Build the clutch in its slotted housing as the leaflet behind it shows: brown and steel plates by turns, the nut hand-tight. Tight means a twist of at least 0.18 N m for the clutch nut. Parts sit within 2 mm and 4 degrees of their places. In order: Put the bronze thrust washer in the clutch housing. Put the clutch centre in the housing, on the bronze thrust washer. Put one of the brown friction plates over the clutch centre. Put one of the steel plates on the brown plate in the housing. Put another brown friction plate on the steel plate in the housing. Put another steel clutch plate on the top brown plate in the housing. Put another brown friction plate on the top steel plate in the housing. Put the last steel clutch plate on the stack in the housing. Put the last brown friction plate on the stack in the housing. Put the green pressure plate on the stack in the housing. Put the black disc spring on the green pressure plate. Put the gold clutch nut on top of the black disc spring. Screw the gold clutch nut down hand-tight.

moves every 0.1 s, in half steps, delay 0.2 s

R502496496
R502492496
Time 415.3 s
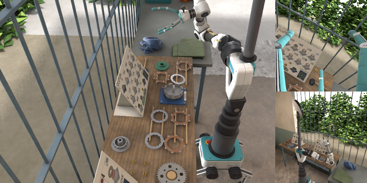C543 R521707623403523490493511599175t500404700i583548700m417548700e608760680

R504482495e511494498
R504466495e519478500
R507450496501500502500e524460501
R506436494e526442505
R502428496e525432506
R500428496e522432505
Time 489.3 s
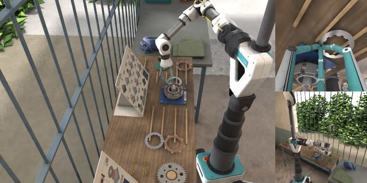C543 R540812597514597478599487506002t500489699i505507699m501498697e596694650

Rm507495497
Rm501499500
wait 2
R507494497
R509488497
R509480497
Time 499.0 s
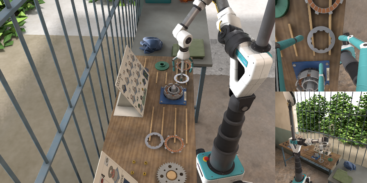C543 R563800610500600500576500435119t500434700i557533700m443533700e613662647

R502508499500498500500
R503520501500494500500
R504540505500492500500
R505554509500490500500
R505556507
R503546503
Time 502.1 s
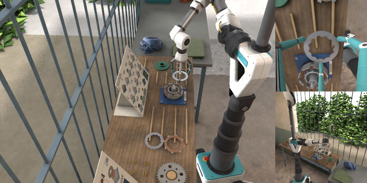C543 R557794599500600500574500432106t500442700i552530699m448530699e609669649

R468454425500510500500m501499500
R471472434500508500500
R471492434500508500500i498498500
R468506426500508500500
R467524423500508500500
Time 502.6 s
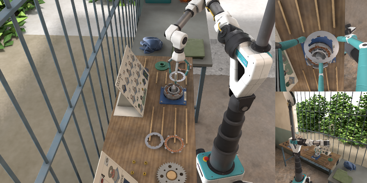C543 R550784584500600500569500427106t500442700i552530699m448530699e600682650

R468538426500508500500
R477540443500508500500
R485532459
R494518477501504502500
R500508487
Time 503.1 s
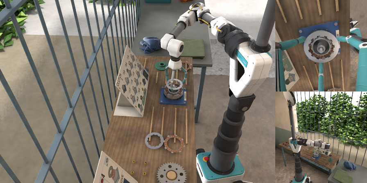C543 R544791571501600500565500424106t500442700i552530699m448530699e587705647

hold
hold
hold
R501502497
R503508497
R503512497
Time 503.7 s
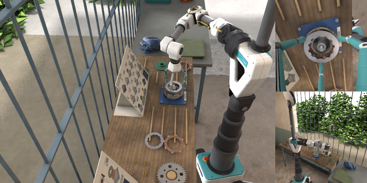C543 R543792570500600500564500423106t500442700i552530699m448530699e585707646

R503514497
R502514499
R502512499
hold
R503502497
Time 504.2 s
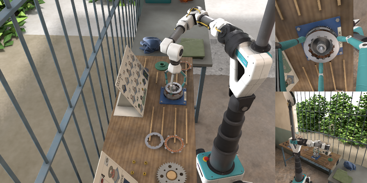C543 R543796570500600500564500423106t500442700i552530699m448530699e585708646

hold
Rm502499500
Ri498500501
hold
Rt500501500i499500500m501499500
Rt500501500i500500499m500499500
Rt500499500i501500500m499501500
Rt500498500i502501500m498501500
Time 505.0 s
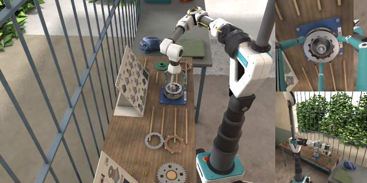C543 R544796570500600500564500423106t500441700i552529699m448530699e585709646

Rt500497500i502501500m497502500
Rt500496500i503502500m496502500
Rt500492500i506504500m492505500
hold
Rm497502500
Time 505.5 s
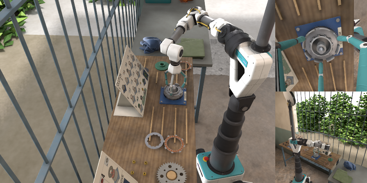C543 R544796570500600500564500423114t500437700i555531699m444531699e585708646

Ri501501501m501500500
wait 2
R500488496
R501478491500498500500t500502500i498499500m503499500
R498470473499488498500t500504500i496498500m505497500
R498472454500476496500t500513500i485492500m516491500e466530483
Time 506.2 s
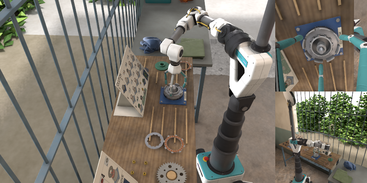C543 R543795570500600500564500423124t500432700i560534700m440534699e585708646

R495480436500464496500t500504500i497499500m503498500
R494488426500458494500t500506500i493496500m507496500
R495496423500460496500t500498500i503502500m496502500
R496498425500464496500t500501500i500500499m499501500
R496502420501472497500t500499500i502501500
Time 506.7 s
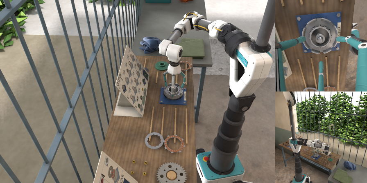C543 R543791560503600500578498437103t500441700i550529700m451529699e575719639

R495504419499478498500t500502500i498499500m501499500
R496504420497476497500t500505500i493496500m507496500
R495504429497470497500t500502500i498499500m502499500
R495504434494462496500t500502500i498499500m502499500
R497506435494456496500t500512499i486492499m514492499
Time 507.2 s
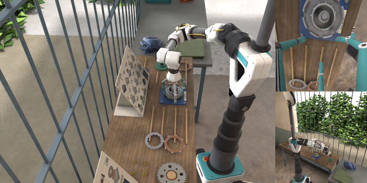C543 R541792544505600500588496453097t500444700i547527700m453527700e562731627

R495506429493454494500t500502500i498499500m502499500
R495506423492452495500t500505500i497498500m503498500
R494506415492452495500t500501500i502501500m498501500
R493506411492452496500t500503500i497498500m503498500
R494506408494452496500t500505500i496497500m504497500e449516425
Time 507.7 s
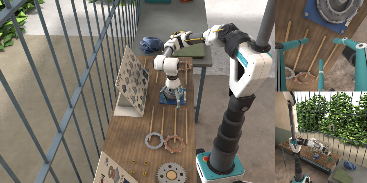C543 R540794530509600498598490483086t500450699i542525700m458525699e553738615

R492506405494452496500t500509499i490494499m510494499e441496426
R492508405493452494500t500502500i498499500m501499500e442492425
R492508405492452495500t500504500i496498500m504498500
R492508405492452495500t500504501i498499501m502499501
R494508404492450496500t500505500i496498500m504498500
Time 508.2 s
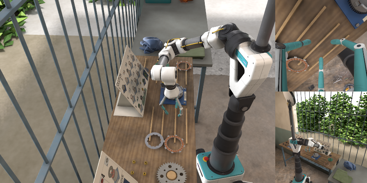C543 R538796512514599497598486516070t500457699i535520699m464520699e542739598

R492508403492450496500t500505500i496498500m504498500
R493508402492450496500t500505500i496498500m504498500
R492508405492452495500i496498500m504498500
R492508405492452495500t500505500i496498500m504498500
R492508405492452495500t500505500i496497500m504497500
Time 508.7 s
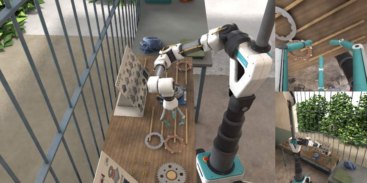C543 R537798493519598498586485549057t500466699i530517699m470518699e534740579

R492508403492452496500t500505500i496497500m504497500
R494508404492452496500t500505500i496497500m504497500
R494508404492452496500t500505500i496498500m504498500
R493508407492452496500t500505500i496498500m504498500
R494508410492454496500t500505500i496498500m504498500
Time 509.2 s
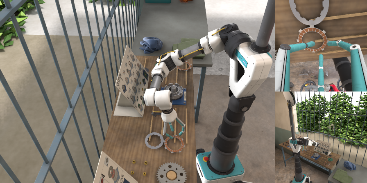C543 R535800474523597500564485576042t500473699i524513699m476514699e530739559

R496506425494464496500t500505500i496498500m504498500
R497502446495474498500i496498500m504498500
R499500468497484499500t500508498i490494497m510494497
Rt500515495i481489493m519489493
Rt500499501i501500501m500500501
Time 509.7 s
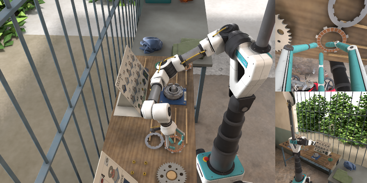C543 R534801459526597503541486590028t500481699i518510699m482510699e530737544

Ri507504503m493504503
hold
Rt500497500
R504504499
R506512498
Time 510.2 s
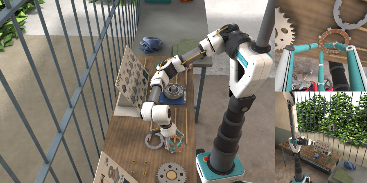C543 R534801458526597503538487591024t500481700i516509699m484509699e530737543

R510526498
R515542501
R517548500
R515544501
R511534500
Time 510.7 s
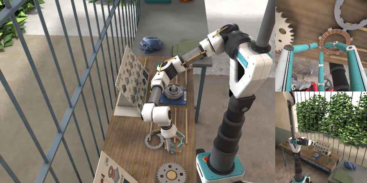C543 R535806458526597503538487591025t500481699i516509699m484509699e531739544

R510524498
R508516499
hold
hold
Rt500501500i499499500m502499500
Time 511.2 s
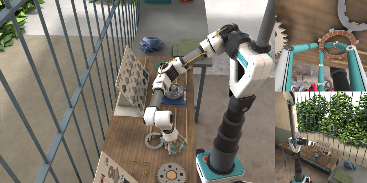C543 R537812458526597503538487591025t500481699i516509699m484509699e532741544

Rt500503500i497498500m504498500
hold
Rt500503501i497498501m504498501
Rt500503501i497498501m504498500
Rt500503501m504498500
Rt500505500i496497500m505497500
